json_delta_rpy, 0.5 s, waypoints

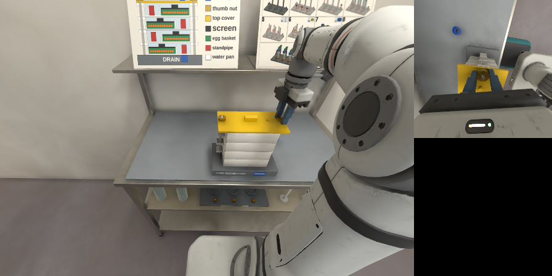R 453 -99 257, -1 1 -100, -97 -24 0, 28. Base. Head 1 43. Camera 7 152 572, 73 2 -68, 2 -100 0

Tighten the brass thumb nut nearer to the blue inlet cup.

{"arm": {"position": {"x": -1.1, "y": 0.7, "z": 0.9}, "rotation": {"roll": -0.1, "pitch": -0.2, "yaw": -12.6}, "grip": 0.00}}
